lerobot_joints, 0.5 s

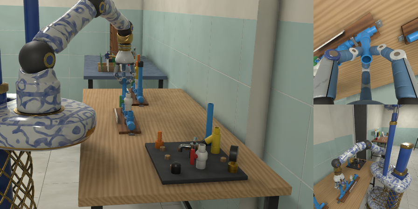R joints -79 54 11 61 -9 65 32, 113 605 913, -1 3 -100, 54 84 2, 14, tips 0 -14 143, 14 8 143, -13 8 143. Torso joints 528. Base. Camera 788 -1055 1259, -29 93 -25, 95 30 3
{"j1.pos": -79.3, "j2.pos": 53.6, "j3.pos": 10.8, "j4.pos": 60.7, "j5.pos": -8.8, "j6.pos": 64.9, "j7.pos": 31.8, "grip.pos": 10, "thumb_x.pos": 0.0, "thumb_y.pos": -14.3, "thumb_z.pos": 143.5, "index_x.pos": 13.8, "index_y.pos": 8.1, "index_z.pos": 143.4, "middle_x.pos": -13.1, "middle_y.pos": 8.0, "middle_z.pos": 143.3, "t1.pos": 527.9, "forward.pos": 0.0, "left.pos": 0.0, "turn_left.pos": 0.0}

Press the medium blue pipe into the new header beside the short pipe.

{"j1.pos": -79.2, "j2.pos": 53.3, "j3.pos": 10.9, "j4.pos": 60.4, "j5.pos": -8.7, "j6.pos": 66.0, "j7.pos": 31.7, "grip.pos": 5, "thumb_x.pos": 0.0, "thumb_y.pos": 1.3, "thumb_z.pos": 134.8, "index_x.pos": -6.2, "index_y.pos": -4.1, "index_z.pos": 130.7, "middle_x.pos": 6.9, "middle_y.pos": -4.3, "middle_z.pos": 130.6, "t1.pos": 527.5, "forward.pos": 0.1, "left.pos": 0.0, "turn_left.pos": 0.0}
